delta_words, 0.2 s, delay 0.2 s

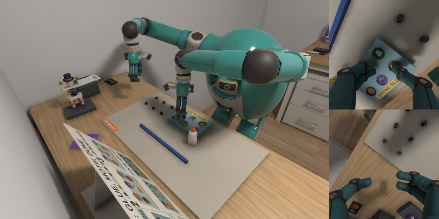R -157 439 875, 0 100 1, -15 1 -99, 47, tips 0 -33 129, 12 32 130, -12 32 130. L 52 512 671, -3 99 -14, 24 15 96, 32, tips 0 24 144, 12 -25 146, -12 -25 146. Base. Camera 557, -3 59 81, 100 5 0

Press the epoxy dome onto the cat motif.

R left 1t500500500i500500500m500500500 L right 3 up 6 near 5 tipnear 1 open 6t500506502i500500500m500500500 B500500500
